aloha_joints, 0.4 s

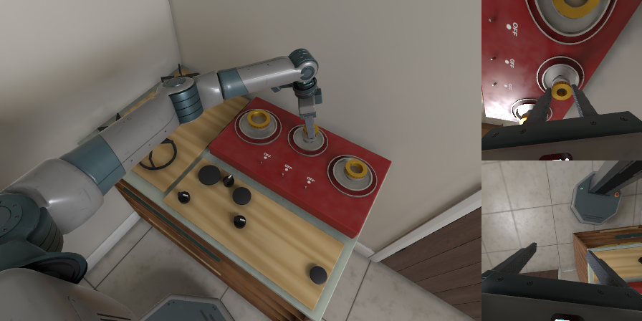R joints 91 75 -67 141 -71 105 -111, 361 -357 296, -1 0 -100, 0 100 0, 128. L joints 75 29 -67 58 77 -79 -19, 828 244 137, 22 -22 -95, 70 71 0, 51. Torso joints 712. Base. Camera 256 -64 827, 36 43 -83, 77 -64 0
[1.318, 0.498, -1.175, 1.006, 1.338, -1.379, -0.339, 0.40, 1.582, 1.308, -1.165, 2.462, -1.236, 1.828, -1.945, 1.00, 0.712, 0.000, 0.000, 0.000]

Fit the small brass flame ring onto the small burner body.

[1.305, 0.486, -1.189, 0.980, 1.338, -1.360, -0.350, 0.30, 1.580, 1.308, -1.166, 2.463, -1.238, 1.826, -1.945, 1.00, 0.713, 0.000, 0.000, 0.000]
